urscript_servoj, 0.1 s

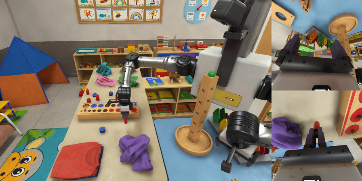R joints 66 80 -85 119 77 -75 85, 387 -420 117, 0 0 -100, -70 -71 0, 10. L joints 92 41 -87 117 116 -102 -111, 381 162 287, -40 7 -91, -18 -98 0, 94. Torso joints 296. Base. Camera 885 141 754, -63 -59 -51, -69 73 0
servoj([1.1433, 1.4004, -1.4775, 2.0716, 1.3489, -1.3166, 1.4764]) # right
rq_move(227) # right
servoj([1.6057, 0.7206, -1.5210, 2.0471, 2.0159, -1.7814, -1.9392]) # left
rq_move(0) # left
set_torso([0.296])
set_base([0.000, 0.000, 0.0000])

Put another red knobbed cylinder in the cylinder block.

servoj([1.1638, 1.4355, -1.4415, 1.9587, 1.4169, -1.3380, 1.3186]) # right
rq_move(255) # right
set_base([0.000, 0.000, -0.0002])
